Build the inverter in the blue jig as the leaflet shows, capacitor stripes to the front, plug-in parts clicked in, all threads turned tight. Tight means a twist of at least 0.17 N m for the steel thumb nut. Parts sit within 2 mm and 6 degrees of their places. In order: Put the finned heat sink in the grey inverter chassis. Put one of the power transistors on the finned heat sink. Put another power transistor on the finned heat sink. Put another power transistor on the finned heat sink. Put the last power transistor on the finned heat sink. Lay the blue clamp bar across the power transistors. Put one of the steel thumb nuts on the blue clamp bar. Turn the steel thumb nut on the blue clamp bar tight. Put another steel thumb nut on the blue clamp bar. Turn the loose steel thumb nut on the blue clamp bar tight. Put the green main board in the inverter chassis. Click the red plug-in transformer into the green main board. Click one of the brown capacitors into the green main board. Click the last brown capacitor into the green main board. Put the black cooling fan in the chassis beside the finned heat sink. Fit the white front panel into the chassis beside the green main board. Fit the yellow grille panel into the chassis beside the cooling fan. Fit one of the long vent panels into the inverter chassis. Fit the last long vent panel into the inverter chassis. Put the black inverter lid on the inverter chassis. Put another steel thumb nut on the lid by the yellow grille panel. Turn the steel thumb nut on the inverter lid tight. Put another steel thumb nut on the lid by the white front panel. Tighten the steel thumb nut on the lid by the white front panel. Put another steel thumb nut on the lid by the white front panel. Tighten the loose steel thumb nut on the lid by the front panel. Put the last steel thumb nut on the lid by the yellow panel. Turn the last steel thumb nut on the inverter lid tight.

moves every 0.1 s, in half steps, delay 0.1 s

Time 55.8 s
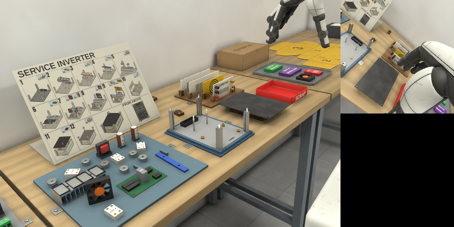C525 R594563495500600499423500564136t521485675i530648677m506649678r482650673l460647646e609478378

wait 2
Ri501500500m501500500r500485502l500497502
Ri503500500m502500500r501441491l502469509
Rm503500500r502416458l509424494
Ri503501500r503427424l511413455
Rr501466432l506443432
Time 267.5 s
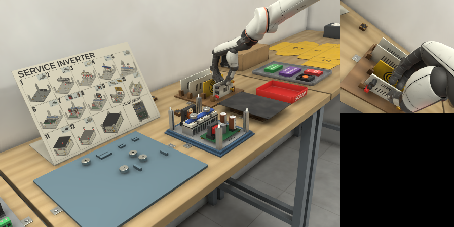C525 R548614556492599508431489571011t521550676i534583678m509582677r486557593l469555584e633510454

Ri500496500m500496500
Ri500496500
Ri500495500m500496500
Rt500501500i500499500m499500500
Rt501508499i499498499m500498499r500500498l501501498
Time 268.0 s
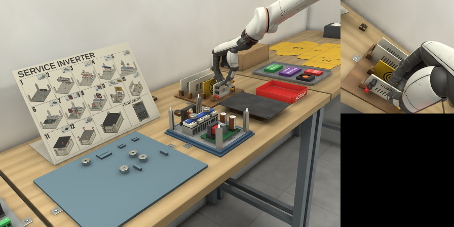C525 R548613556492599508431489571006t521549676i534576678m509576677r486557593l469555584e633510454

R501500498t501513497i498496498m500496498r500500496l501501496
Rt501514496i498494497m500494497r500500496
Ri499494498m499494498r500500496l501501496
R502494499i499494498r500500496l501501496
R502474499t501510497r500500496
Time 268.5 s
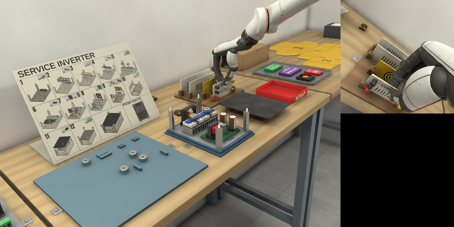C525 R548614556492599508431489571000t522555675i533574677m509575677r486557589l470556580e633510454

R501452498t501511497i499494498m500494497r500501496l500501497
R500442494i499494498m500494497r499501496l500501497
R501446481
R498454451t501512496r499501496l500501497
R497464418
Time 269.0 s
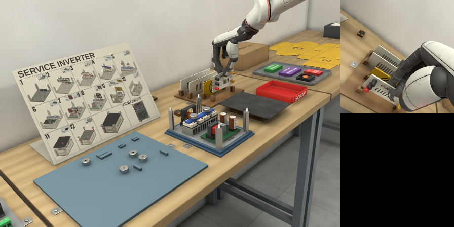C525 R547603555491599508431488572000t522554676i533574677m509574677r486558583l470558575e635507449

R494468393500498500500
R493470383r500502498l500501499
R494472379
R494476379
R496478376498498499500
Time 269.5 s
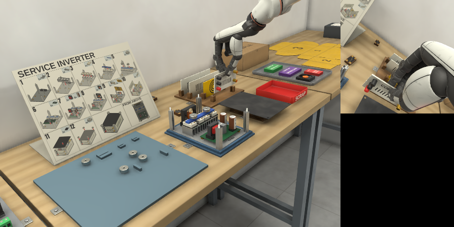C525 R546594527491599509431487571000t522554676i533574677m509574677r486560580l469560573e645500430

R494478377
R494478377
R494480377497498497500
R494484379
R494486379
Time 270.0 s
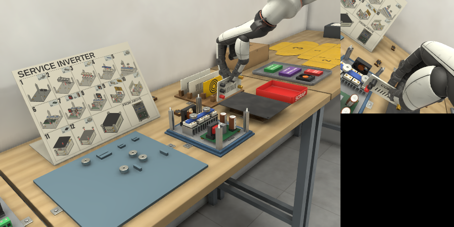C525 R544588494492599510430487571000t522554676i533574677m509574677r486560579l469560572e660498415

R495490387
R494498400
R497516432
R498530465
R501532487
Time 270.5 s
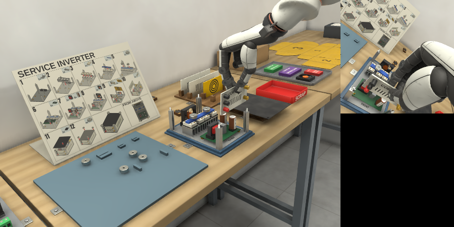C525 R543587467492599510430487570000t522554676i533574677m509574677r486560579l469560572e670499413

R499522498498498501500
R500510500
hold
hold
hold
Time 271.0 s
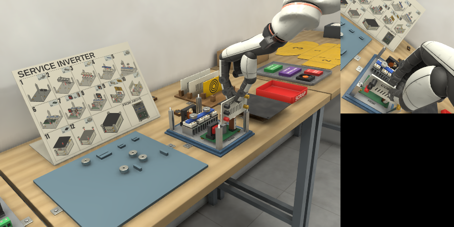C525 R543593465492599509430488570000t522554676i533574677m509574677r486560579l469560572e669499414

hold
hold
R501498504
hold
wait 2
R501500502497502497500
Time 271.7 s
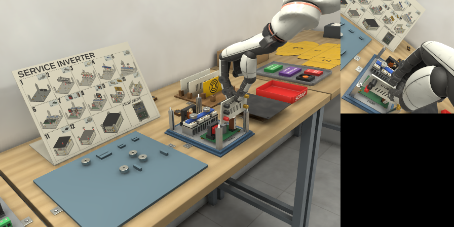C525 R543593466492599509430488570000t522554676i533574677m509574677r486560579l469560572e669499414

R499500502494504495500
R499502502494504495500
R500502500
R502504499
R502508499
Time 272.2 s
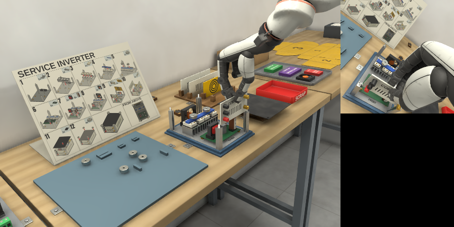C525 R542593466495600506431493572000t522554676i533574677m509574677r486560579l469560572e666498414

R502514501
R500518500
R500512500
hold
hold
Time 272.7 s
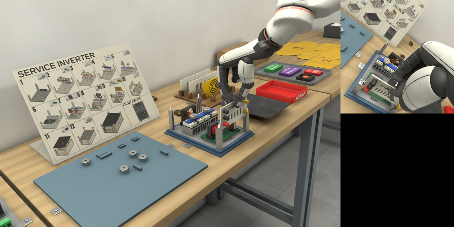C525 R542597466495600506431493572000t522554676i533574677m509574677r486560579l469560572e665498415

R502508501498498501500
R502522501
R502536501
R502544501
R502546501
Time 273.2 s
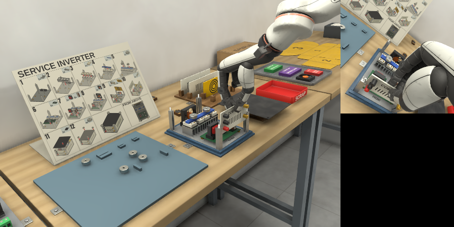C525 R542602466495600505430493571000t522554676i533574678m509574677r486560579l469560572e663498415

R502542499
R502528499
R502516499
R502506501
hold
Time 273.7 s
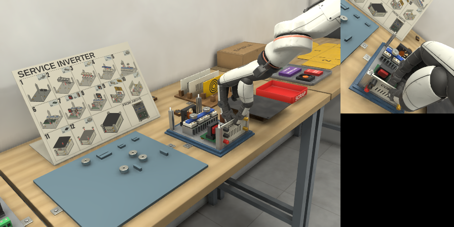C525 R542612466495600505430493571000t522554676i533574678m509574677r486560579l469560572e658498417

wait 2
Rt501506499i499497499m500497499
Rt499500500i500499500m500499500
Rt500499500i500501500m500501500
Rt500499500i500502500m500502500
R502500499t500498500i500503500m500503500
Rt500497500i500503500m500503500
Rt500496500i500504500m500503500
